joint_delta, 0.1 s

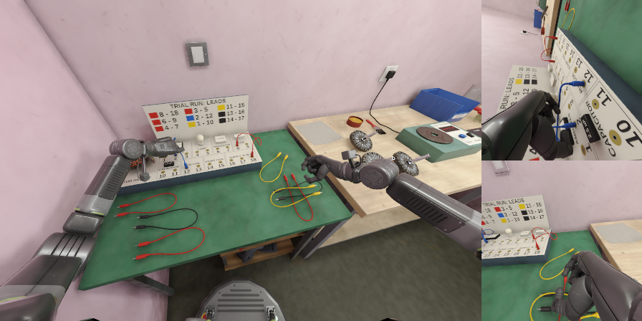R joints 30 68 -39 111 77 -37 47, 463 -233 990, 2 67 -74, 100 -4 0, 12, tips 17 28 106, 17 66 108, 6 44 74, -10 40 66, -21 39 60. L joints 35 36 -18 83 59 -56 -73, 617 315 955, 61 23 -76, -38 92 -3, 20, tips 17 -23 107, 17 -71 108, 7 -43 74, -10 -40 66, -21 -39 60. Torso joints 362. Base. Head 0 45. Camera 75 0 1457, 70 0 -71, 0 -100 0

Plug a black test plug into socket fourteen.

R500500500500500500500501t500499501i500500500m500500500r500500500l500500500 L523498502537446398692507t499507500i499494499m500500500r500500499l500500500 B500500500 E500500
